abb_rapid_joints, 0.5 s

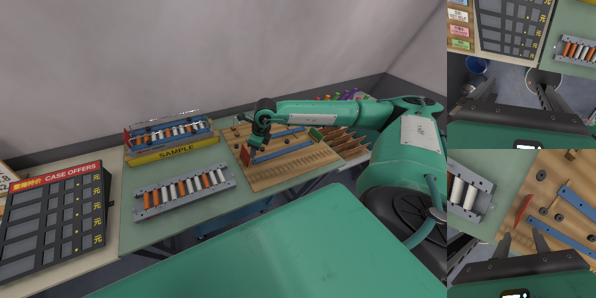R joints 80 67 -91 124 -99 83 18, 458 -312 964, 0 0 -100, 63 -77 0, 47. L joints 19 104 -1 132 112 -95 41, 352 413 1173, 0 0 -100, 0 -100 0, 110. Torso joints 688. Base. Head -22 50. Camera 125 -28 1474, 60 -24 -77, -37 -93 0
T_ROB_R: MoveAbsJ [79.8,67.4,-90.8,124.1,-99.3,83.3,18.1], vmax, fine, tool0;
T_ROB_R: g_MoveTo 46.8;
T_ROB_L: MoveAbsJ [19.1,103.9,-0.7,132.1,112.4,-94.6,40.7], vmax, fine, tool0;
T_ROB_L: g_MoveTo 110.0;
Set_torso [687.7];
Set_base [0.0,0.0,0.0];
Set_head [-22.0,49.9];

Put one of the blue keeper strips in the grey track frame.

T_ROB_R: MoveAbsJ [76.8,76.3,-91.4,118.1,-99.5,78.9,-18.4], vmax, fine, tool0;
T_ROB_L: MoveAbsJ [18.9,103.9,-0.6,132.1,112.4,-94.6,40.7], vmax, fine, tool0;
Set_head [-21.9,49.9];
